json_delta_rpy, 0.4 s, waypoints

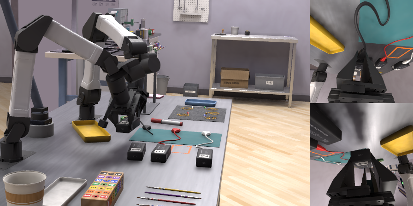R 335 -45 73, 5 61 -79, -100 4 -3, 48. L 334 85 81, 1 -41 -91, 100 -3 3, 19. Camera 860 -1656 484, -25 95 -19, 97 26 3

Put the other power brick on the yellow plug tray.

{"right": {"position": {"x": 1.4, "y": 4.1, "z": 2.4}, "rotation": {"roll": 0.8, "pitch": -0.2, "yaw": -0.2}, "grip": 0.50}, "left": {"position": {"x": 1.2, "y": -3.6, "z": 0.9}, "rotation": {"roll": -1.0, "pitch": -0.2, "yaw": 0.0}, "grip": 0.12}}
